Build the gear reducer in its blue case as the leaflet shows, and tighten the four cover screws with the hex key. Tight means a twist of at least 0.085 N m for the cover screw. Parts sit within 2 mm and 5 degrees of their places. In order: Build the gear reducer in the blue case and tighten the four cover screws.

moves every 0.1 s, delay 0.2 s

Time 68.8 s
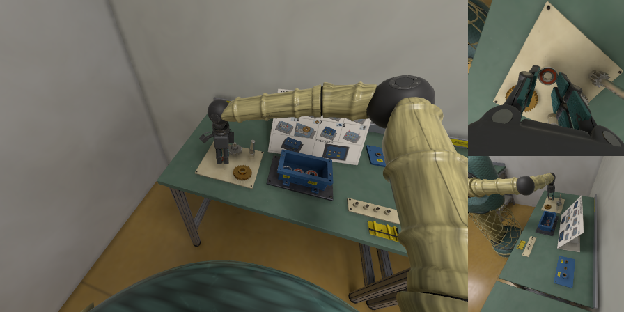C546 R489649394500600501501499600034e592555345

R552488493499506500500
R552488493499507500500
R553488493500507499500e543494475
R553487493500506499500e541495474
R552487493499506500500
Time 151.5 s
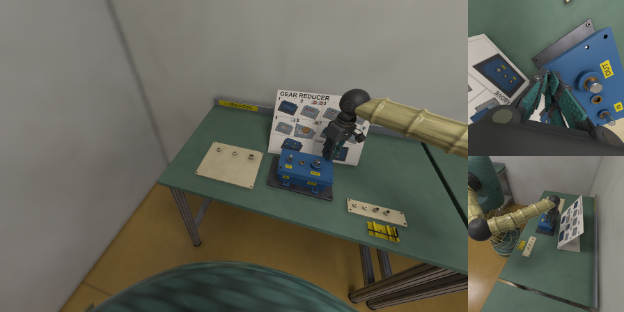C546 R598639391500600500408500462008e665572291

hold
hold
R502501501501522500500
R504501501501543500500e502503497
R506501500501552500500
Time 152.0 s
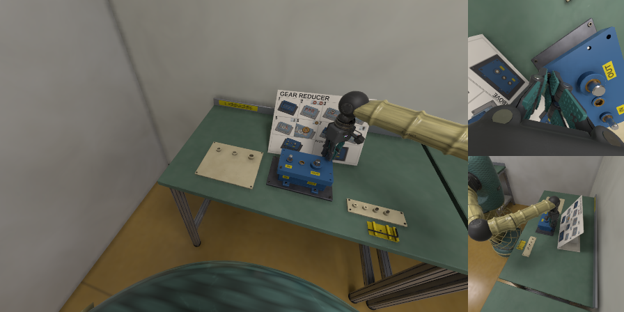C546 R598640391500600500406500465008e665572291

R505501499501552500500
R505502497500553500500
R505502496500553500500e503501495
R504502495500553500500e503503495
R503502494500553500500e503503495
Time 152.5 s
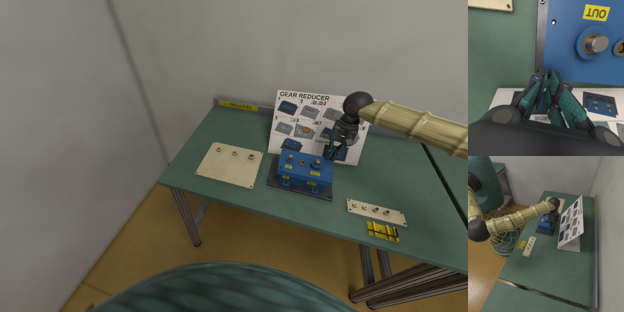C546 R602640391500600500418500557008e666572289

R501502494500552499500e503502495
R500501493500551499500
R499502493500551500500
R497502493500551500500
R496502494500550500500e501502498
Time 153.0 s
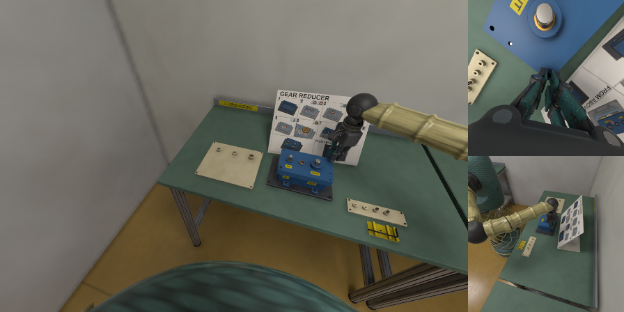C546 R603640387500600500500500600008e668573286

R495502494500550500500e501502498
R494502495500550500500
R493502496500550500500e501502499
R493502497500551500500e501503499
R492502498500550501500e499502502
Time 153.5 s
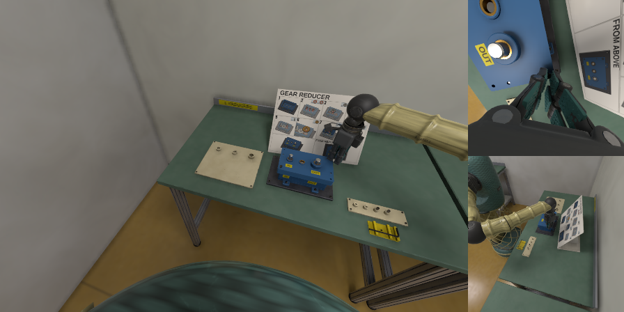C546 R602639384500600500580499560008e669571284

R492502499500550501500e498501503
R492502501500550500500e498502504
R492502502500550500500
R493502503501550500500
R493502504501551500500
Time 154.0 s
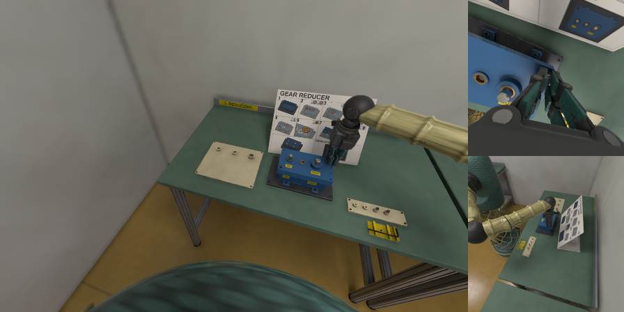C546 R598641384501600500596499471008e668573285

R494502505500551501500e497501505
R495502506500551501500e498504504
R496502506501552500500e497504505
R498502507501552500500e497501505
R499502507501552501500e498501503
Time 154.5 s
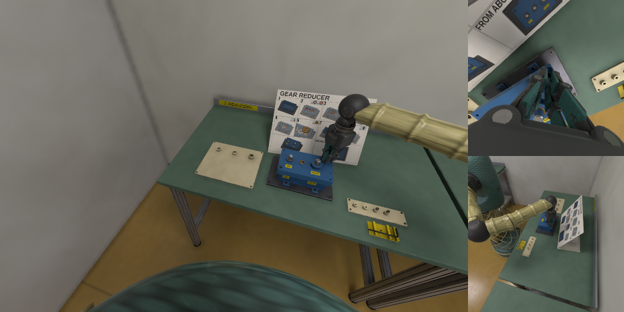C546 R596641386500600500532500405008e667573288

R500502506501553501500e498500503
R501502506501550500500e499502502
R501502504500533500500
hold
R499502500501502500500
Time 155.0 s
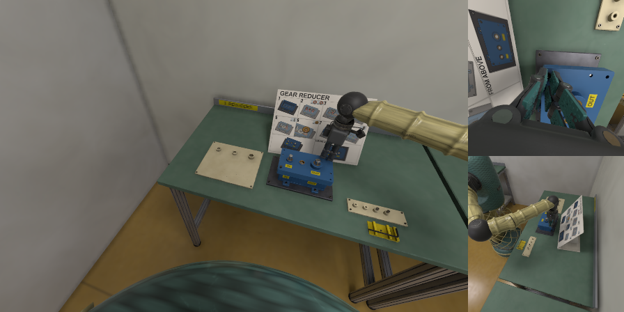C546 R596641389500600500443500418008e665573290

hold
R500500500500500500500
hold
hold
hold
R499500500500500500516
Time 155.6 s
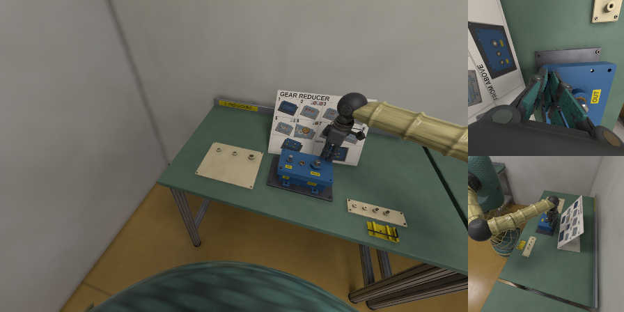C546 R596641390500600500439500421008e665573290

hold
hold
hold
hold
hold
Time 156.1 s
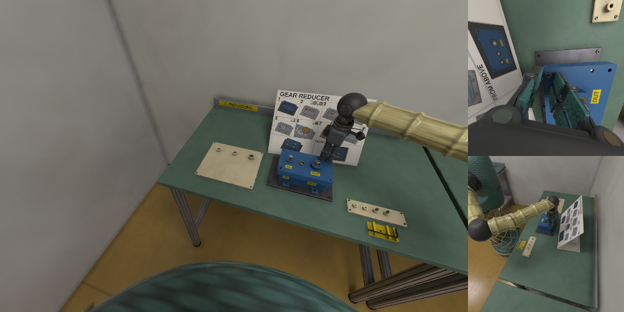C546 R596641390500600500439500421024e665573290

R499487500
R500475498500498500500
R506475489500489500500
R513486478500478500500
R521499469500468500500e517503469
R525508465499461500500e520509462
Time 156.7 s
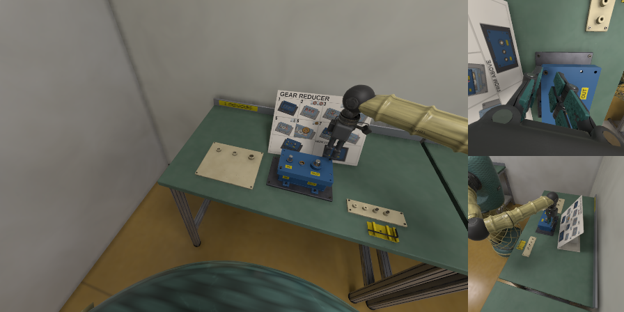C546 R598633386500600500448501415024e667569288

R525513463499458500500
R525514461499458500500
R525513461499458500500
R525513461499458501500
R525513461499458501500e513508455
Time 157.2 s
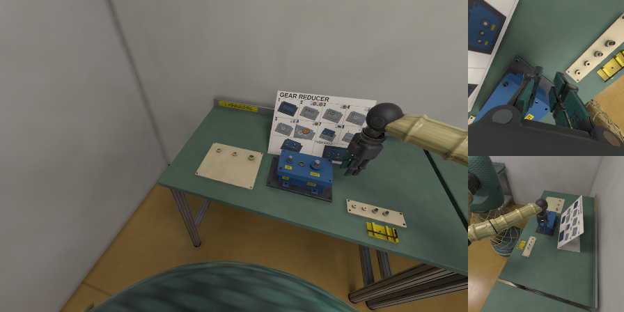C546 R611639367500600500519500402024e677573268

R526513462500458500500
R526513462500458500500
R524513463499459500500
R521515466499461500500
R518517473500466500500
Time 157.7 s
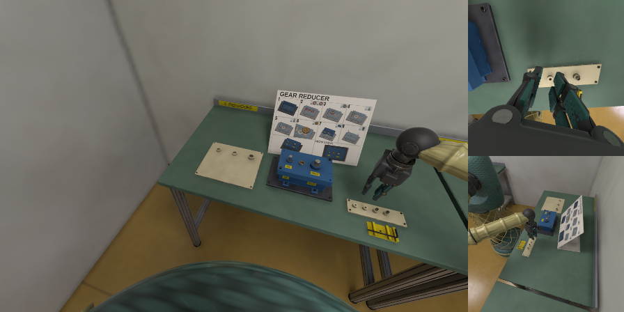C546 R625645346500600501583501444024e683574243

R511517483500480500500
R505515491
R501509497
hold
hold
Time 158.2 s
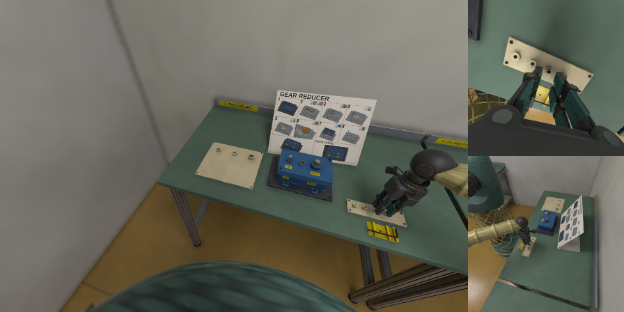C546 R632654336499600501598501480024e685576228

hold
hold
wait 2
R499499501
hold
hold
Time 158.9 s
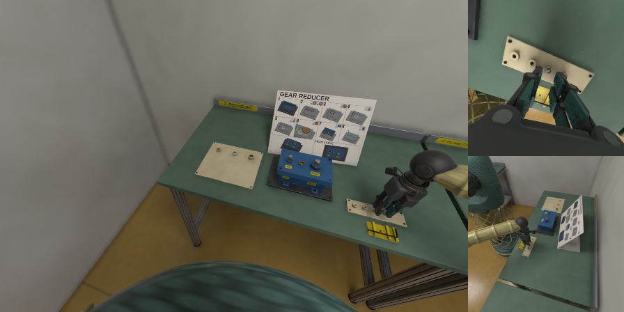C546 R632654336500600501598501480024e685576228

R499500500
hold
R499502500
R500507500
R500511499499500500500
R500512500
R500509500
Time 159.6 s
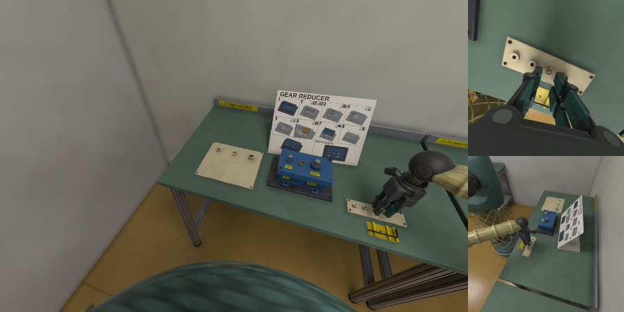C546 R632655336500600501598501480024e685576229

hold
hold
hold
hold
R499500501500500500476
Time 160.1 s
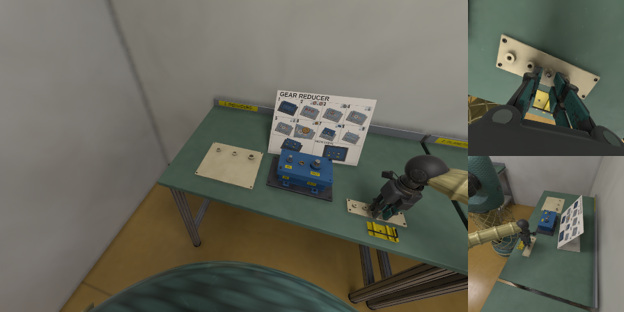C546 R633659336499600500598501480024e685577229

hold
hold
hold
hold
hold
hold
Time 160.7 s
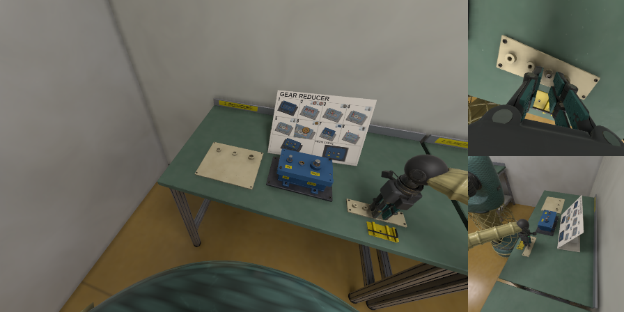C546 R632659336499600500598501480016e685577230

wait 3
R500495500
R500487500e500501496
R499471500
R498457500
R494451504500497500500
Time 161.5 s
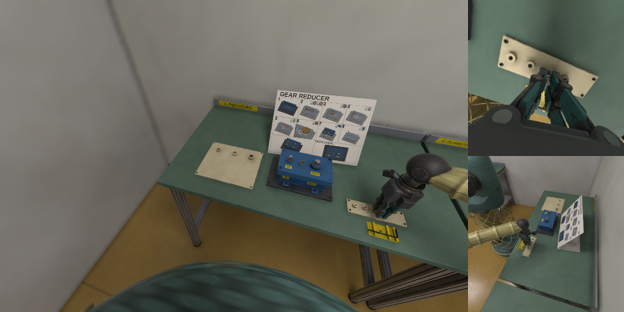C546 R633657336499600500598501480008e685577229

R488455509500492500500
R480467517500476500500
R474480523499460500500e497496535
R468489527499452500500
R465493529500451500500
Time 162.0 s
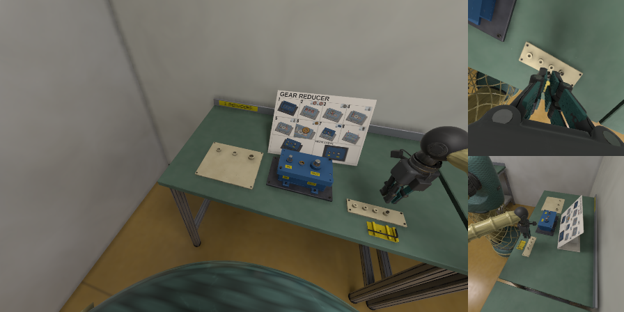C546 R628635340499600501600501497008e684572232

R465494530501452500500
R465494530500452500500e490497544
R464494530500451500500e488498544
R464494530500451501500e485497545
R465493529500452501500e485497541
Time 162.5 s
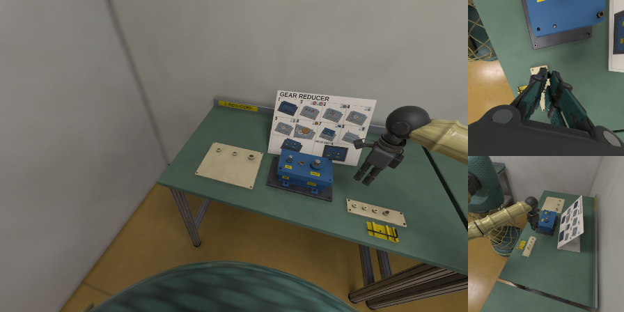C546 R611631355500600500565500576008e680570256

R465493529501452500500e483497541
R465494529501451500500e481497541
R465494530500451500500e480497540
R465495530500452500500e477498541
R465494529500452500500e478498537
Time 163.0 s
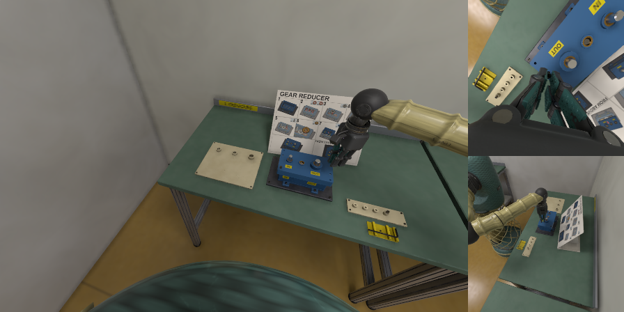C546 R592627371500600500479500598008e671568280

R465493529500451501500e476496536
R465494529500451501500e474498536
R465493530501451500500e473499535
R465494530501452500500e472500534
R465496528501452500500e471499532
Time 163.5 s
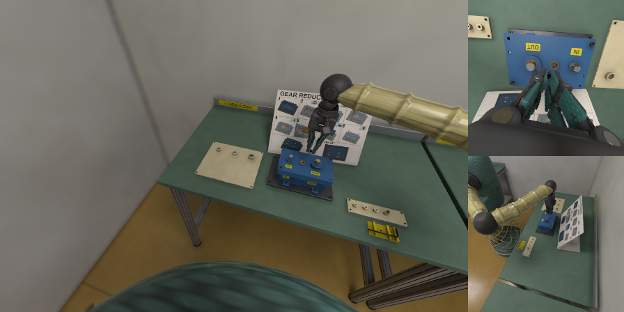C546 R573624387500600499410500543008e658566301

R467497527501453500500e471501530
R472505524500458500500
R478513519500466501500
R487525511501480501500
R494530505501493500500
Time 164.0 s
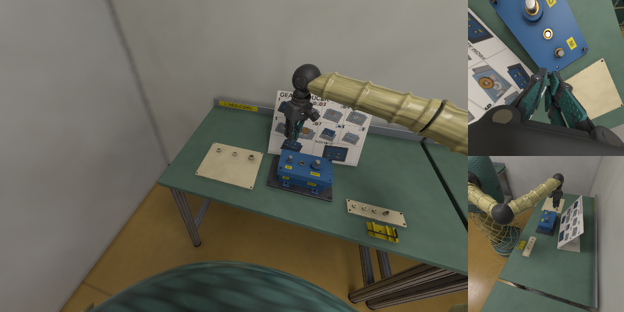C546 R555624402500600499409500459008e643568318

R499528501
R500522500
R500511500
hold
hold
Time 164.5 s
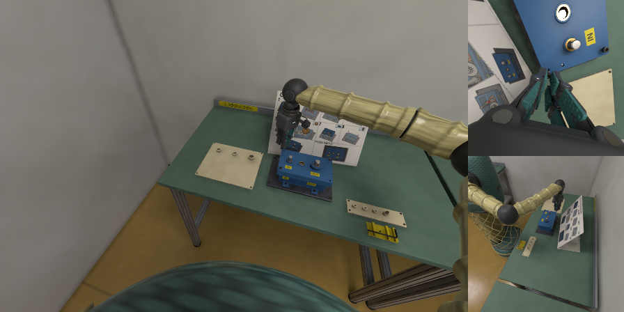C546 R552637405500600500418500443008e639574321

hold
hold
R500500499
hold
hold
hold
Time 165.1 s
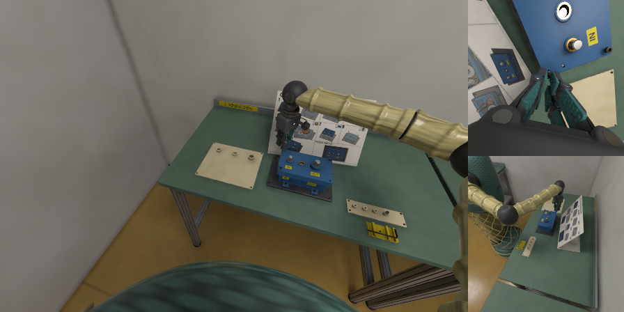C546 R552638405500600500418500443008e639574321

R500501500
R501502500
R501504500
R500505500
R500505500
R500505500
R500506499e501506499
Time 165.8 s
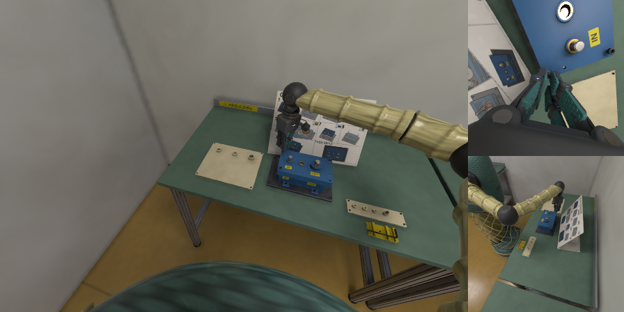C546 R552640405500600500418500443008e639575321

Re502506500
hold
R500500500
hold
hold
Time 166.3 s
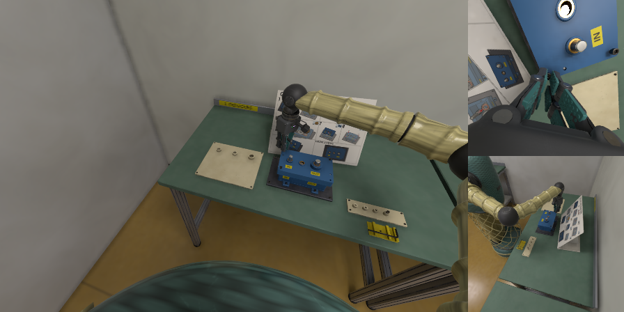C546 R552641405500600500418500443008e640576321

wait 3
R503501501501522500500
R505501502501544500500
R507502501501552500500
R507502500500553500500e504502496
R507502499500553500500
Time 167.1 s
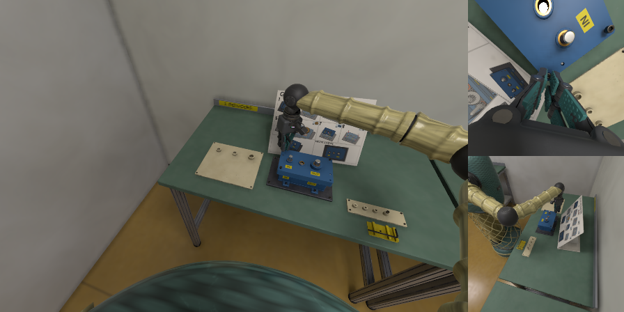C546 R553641405499600500402499481008e640575321

R506502498500552500500
R506502496500552500500
R505502496500551500500
R504502495500550500500
R503502494500550500500
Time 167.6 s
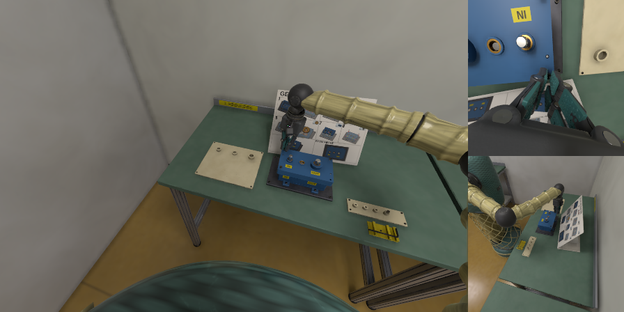C546 R557640404499600501430498571008e643574318

R502502494499550500500
R501502494499550500500
R499502494500550500500
R498502494500550500500
R497502494499550500500
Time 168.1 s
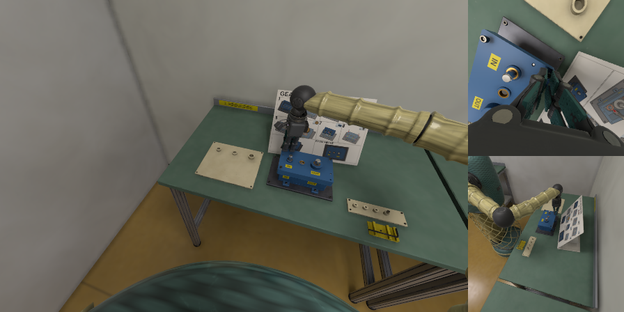C546 R558640401499600501515499599008e645572316

R496502495499550500500
R495502496499550500500
R495502497499551500500
R494502498500551501500
R494502499500550501500
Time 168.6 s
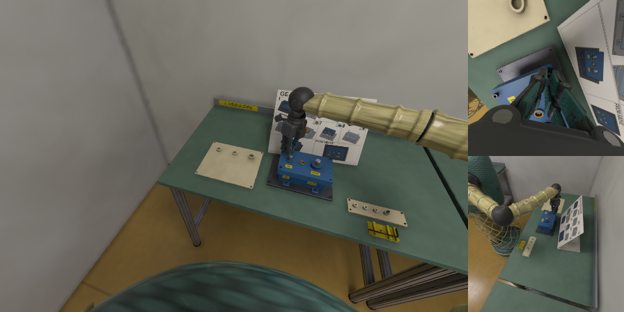C546 R556640399499600501588500547008e645569316

R494502500499550501500
R494502501499550500500
R494502502500550500500
R495502503500551501500
R495502504500551501500
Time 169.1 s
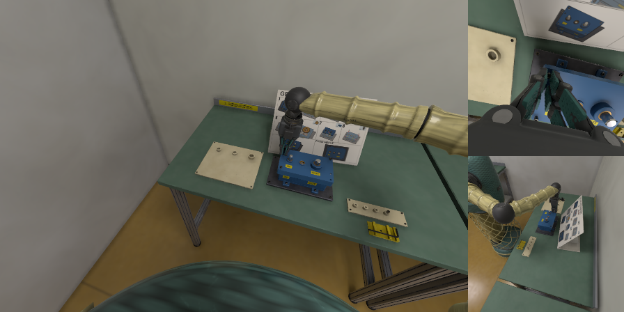C546 R553640398500600501590501456008e643566318

R496502505500552500500
R497502506500553500500
R499502506500553501500
R500502506500552501500
R501502506500551500500
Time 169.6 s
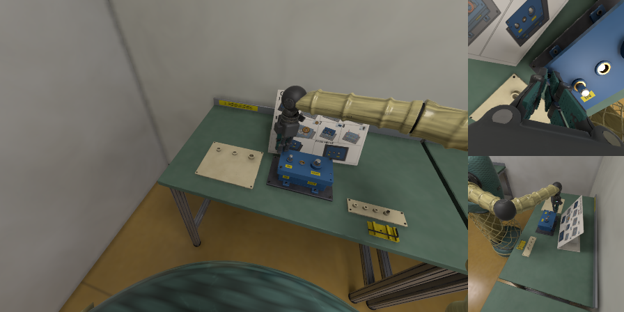C546 R551640401500600501515501401008e640563320

R501502504500535500500
R500502502500514500500
R500502500500503500500
hold
hold
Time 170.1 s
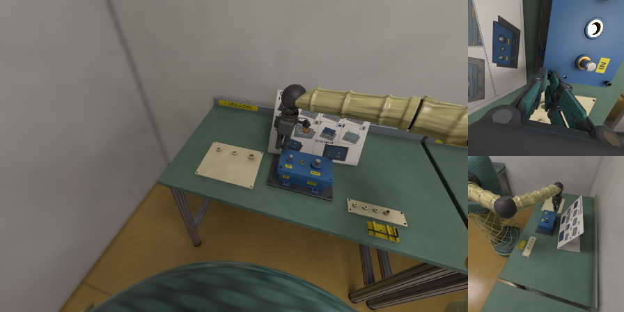C546 R551640403499600500456500410008e638560321

hold
hold
R500500500500500500500
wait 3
R500500500500500500516
hold
hold
